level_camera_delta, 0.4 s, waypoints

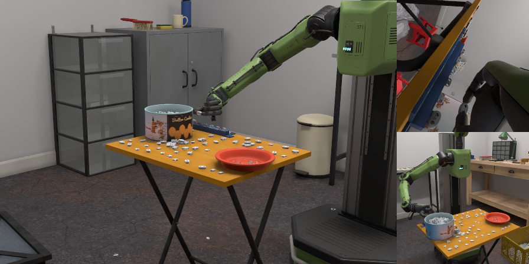R 2 381 1821, -76 8 -64, 64 -7 -77, 9, tips 17 30 107, 18 63 108, 7 45 63, -10 43 56. Base. Camera 444, 0 24 97, 100 -1 0

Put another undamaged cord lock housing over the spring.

R502510500499504501491t500504498i501494497m500499501r500499501 B500500500
